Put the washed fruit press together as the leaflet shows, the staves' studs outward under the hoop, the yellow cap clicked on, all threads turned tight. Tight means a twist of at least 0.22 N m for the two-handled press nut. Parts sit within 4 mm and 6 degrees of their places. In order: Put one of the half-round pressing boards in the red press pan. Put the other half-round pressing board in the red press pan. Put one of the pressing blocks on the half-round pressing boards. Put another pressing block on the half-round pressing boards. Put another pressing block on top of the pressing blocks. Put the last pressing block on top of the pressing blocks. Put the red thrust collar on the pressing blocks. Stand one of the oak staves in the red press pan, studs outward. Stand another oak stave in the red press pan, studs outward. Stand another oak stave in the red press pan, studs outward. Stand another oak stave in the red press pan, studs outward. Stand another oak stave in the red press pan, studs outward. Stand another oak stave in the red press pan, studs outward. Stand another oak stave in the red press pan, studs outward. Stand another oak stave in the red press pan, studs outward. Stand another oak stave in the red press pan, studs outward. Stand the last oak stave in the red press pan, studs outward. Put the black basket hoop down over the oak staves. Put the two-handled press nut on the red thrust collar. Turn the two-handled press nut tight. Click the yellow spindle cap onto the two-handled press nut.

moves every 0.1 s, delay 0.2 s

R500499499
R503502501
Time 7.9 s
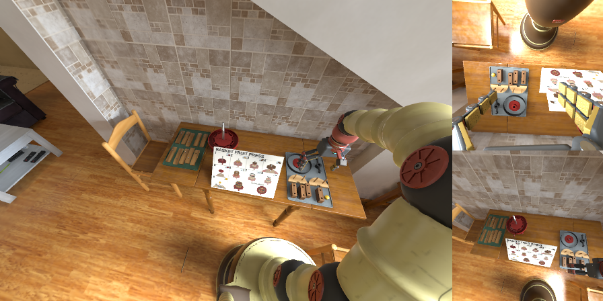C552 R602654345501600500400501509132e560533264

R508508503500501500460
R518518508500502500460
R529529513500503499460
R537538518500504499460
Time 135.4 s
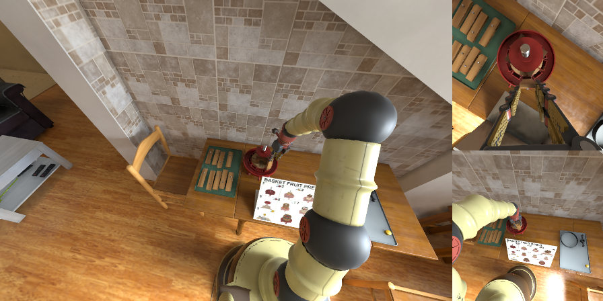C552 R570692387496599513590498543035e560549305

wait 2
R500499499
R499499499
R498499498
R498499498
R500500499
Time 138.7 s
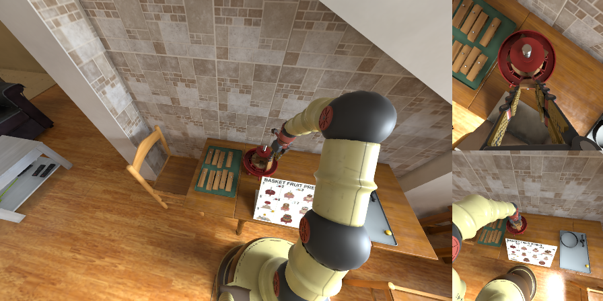C552 R569692387496599513590498543035e559549304

R502500498
R501501498
R500503498
R500505499
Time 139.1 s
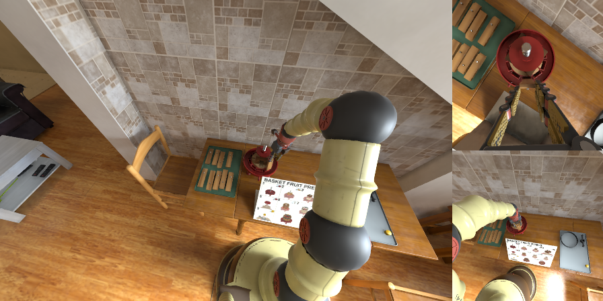C552 R570693387497599514590496543035e559549304

R501504499
R501503499
R501503498500500499500
hold
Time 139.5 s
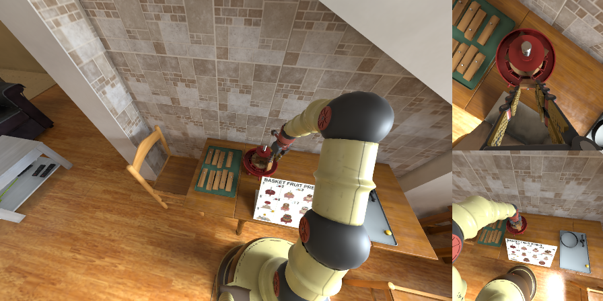C552 R570694387497599514590496543035e559550306

hold
R500502499
R501500498
R501497498
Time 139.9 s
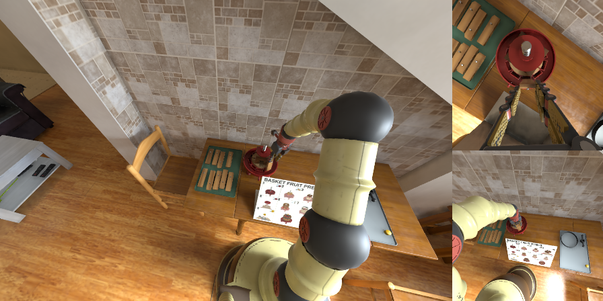C552 R570694387497599514590496543035e560550306

R501494498
R500492498
R500492498
hold
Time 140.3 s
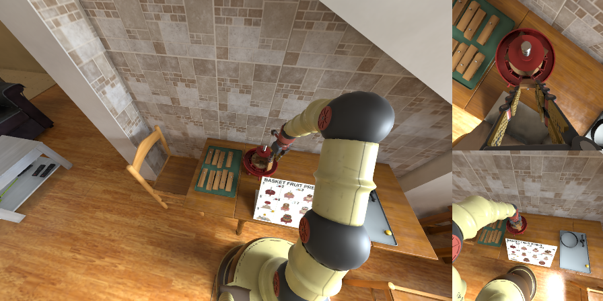C552 R570694387498599514590496544035e559549305

hold
hold
hold
hold
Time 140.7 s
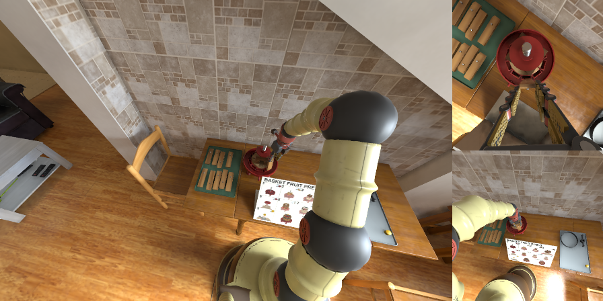C552 R570692387498599514590496543035e559548304

hold
hold
R500499500501500501500
R500500501
R500500501501500501500
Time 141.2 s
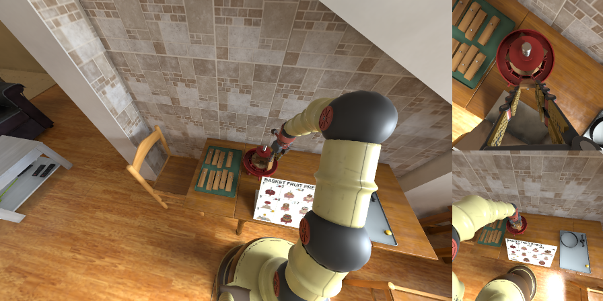C552 R570692387498599514590496543035e559548304

R499499501501500501500
R500500500
R500501500
R500503499
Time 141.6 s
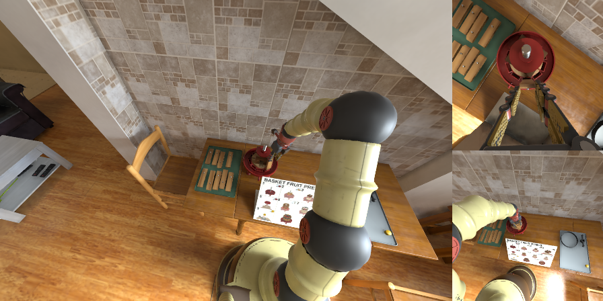C552 R569693387496599515590496543035e559549304

R500504499
R501504499
R501503499
hold
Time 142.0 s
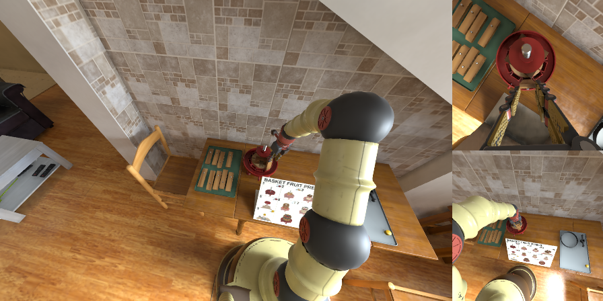C552 R569695388496599515590497543035e559550305

hold
R500501499
R500499498
R500496498
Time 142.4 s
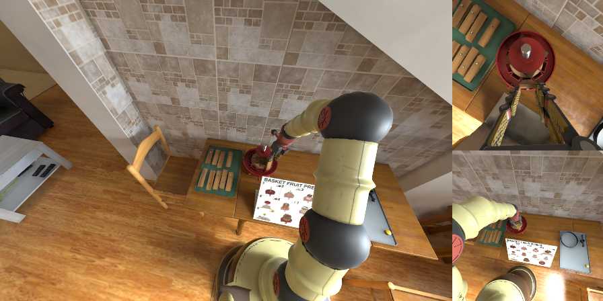C552 R570695388496599515590497543035e560550306

R501493498
R501492499
R501493499
hold
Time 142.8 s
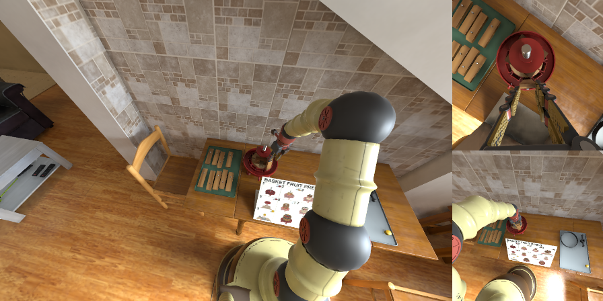C552 R569693388496599515590496543035e559549305

hold
hold
hold
hold
hold
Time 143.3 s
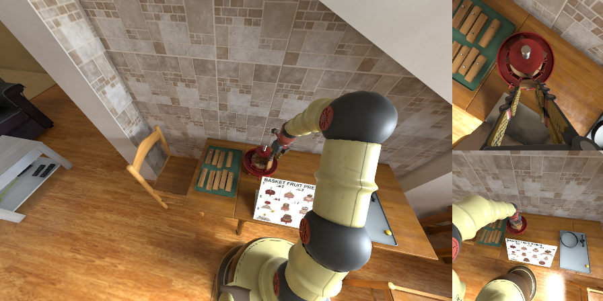C552 R570692388496599515590497543035e559549304

R500499498501500502500
R500500498502501503500
R501500498502501503500
R501500498502501503500
R500500499
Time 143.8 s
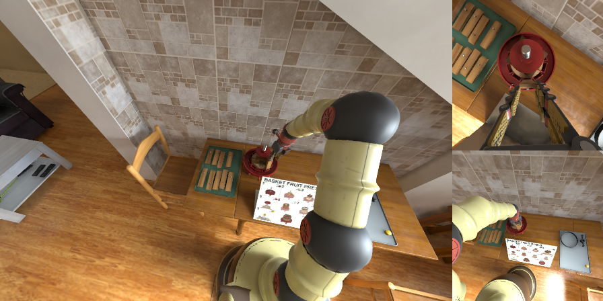C552 R569693387494598517590498543035e560549304

R500501499
R500503499
R500505499
R500504499
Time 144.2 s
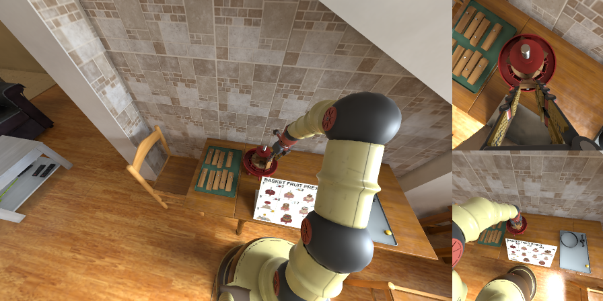C552 R569694387492598518591500542035e561549304

R500502498
hold
hold
R501498499
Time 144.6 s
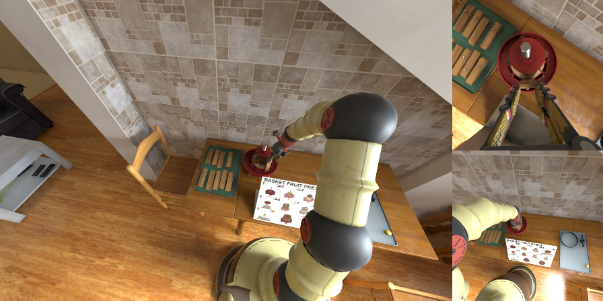C552 R569696387492598518591500542035e561550305

hold
hold
hold
R500502499
R500506499
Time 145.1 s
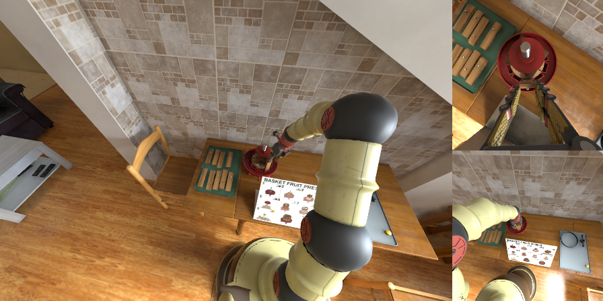C552 R569696387492598518591500542035e561550305

R500509499
R501508499500500500510
R501504499500500500507
hold
